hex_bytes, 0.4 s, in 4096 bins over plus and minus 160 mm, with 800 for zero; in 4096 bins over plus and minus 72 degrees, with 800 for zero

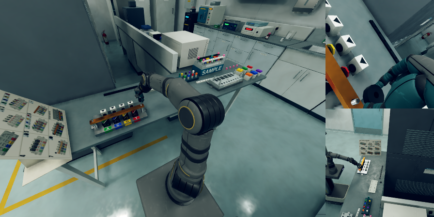R -140 452 518, 0 100 2, -67 -1 74, 13, tips 12 21 104, 13 57 105, 5 37 52. Base. Camera 584, 0 72 70, 100 0 0

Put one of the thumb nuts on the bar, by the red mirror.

8107F08348028027F2FFD800800800800800800800800800800800800
